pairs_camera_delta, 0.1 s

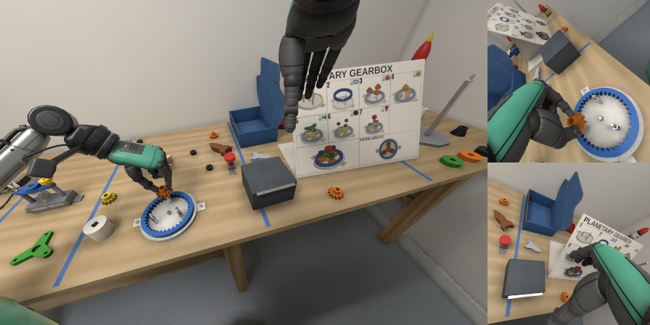R 78 -91 263, 7 75 66, 25 -65 72, 96, tips 15 -12 123, 21 106 124, 4 106 125, -13 107 122, -28 104 102. L -211 62 417, 8 74 67, -97 20 -11, 6, tips 15 -31 124, 16 -60 126, 7 -44 66, -10 -41 59, -21 -41 53. Base. Camera 386, -7 -75 -66

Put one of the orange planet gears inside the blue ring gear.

R: position x=+0 y=+0 z=+0 | L: position x=+1 y=+11 z=+10 grip=-6 thumb thumb_x=+0 thumb_y=-5 thumb_z=-1 index index_x=+0 index_y=+5 index_z=-2 middle middle_x=+0 middle_y=+1 middle_z=+0 ring ring_x=+0 ring_y=+0 ring_z=+0 little little_x=+0 little_y=+0 little_z=+0 | base forward=+0 left=+0 turn_left=+0.0
